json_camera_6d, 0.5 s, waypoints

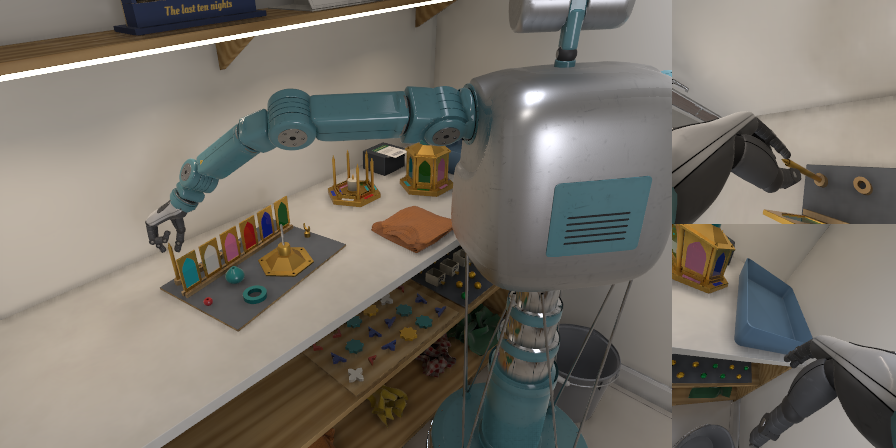R 694 -183 1432, 6 87 50, -8 -49 87, 96, tips 15 -12 123, 21 106 124, 4 106 125. L -411 57 1184, 1 87 49, 100 -3 3, 10, tips 15 -29 125, 15 -64 126, 7 -43 74. Base. Camera 733, -6 -87 -50
{"right": {"position": [0.694, -0.183, 1.432], "rotation": [-0.995, 0.088, -0.041, -0.079, -0.491, 0.867], "gripper": 0.096, "thumb": [0.015, -0.012, 0.123], "index": [0.021, 0.106, 0.124], "middle": [0.004, 0.106, 0.125]}, "left": {"position": [-0.411, 0.057, 1.184], "rotation": [-0.042, -0.489, 0.871, 0.999, -0.027, 0.033], "gripper": 0.010, "thumb": [0.015, -0.029, 0.125], "index": [0.015, -0.064, 0.126], "middle": [0.007, -0.043, 0.074]}, "base": [0.000, 0.000, 0.000]}

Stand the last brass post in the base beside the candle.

{"right": {"position": [0.694, -0.183, 1.432], "rotation": [-0.995, 0.088, -0.041, -0.079, -0.491, 0.867], "gripper": 0.096, "thumb": [0.015, -0.012, 0.123], "index": [0.021, 0.106, 0.124], "middle": [0.004, 0.106, 0.125]}, "left": {"position": [-0.411, 0.063, 1.188], "rotation": [-0.042, -0.489, 0.871, 0.999, -0.026, 0.034], "gripper": 0.001, "thumb": [0.015, -0.035, 0.125], "index": [0.015, -0.058, 0.126], "middle": [0.007, -0.043, 0.074]}, "base": [0.000, 0.000, 0.000]}
